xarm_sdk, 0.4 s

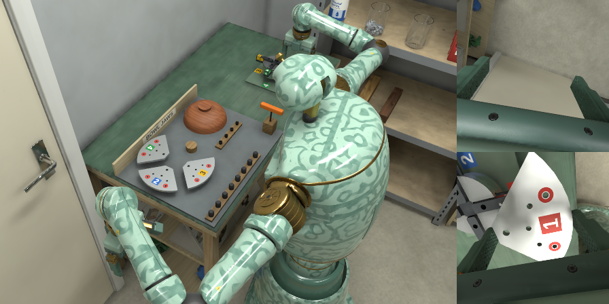R 282 -586 141, 0 1 -100, -99 13 0, 98. L 422 420 169, -1 0 -100, -1 100 0, 110. Base. Camera -15 859 1178, 25 -63 -74, -92 -39 2
right.set_servo_cartesian([281.7, -586.0, 141.5, -180.0, 0.5, -97.7])
right.set_gripper_position(759)
left.set_servo_cartesian([421.6, 419.9, 168.8, 179.9, -0.4, -179.5])
left.set_gripper_position(850)
base.move(0.0, 0.0, 0.0)

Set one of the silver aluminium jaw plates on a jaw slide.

right.set_servo_cartesian([314.0, -617.0, 120.5, -180.0, -0.1, -97.7])
right.set_gripper_position(681)
left.set_servo_cartesian([421.9, 420.0, 168.5, 179.9, -0.4, -179.5])
base.move(-0.1, 0.0, 0.0)
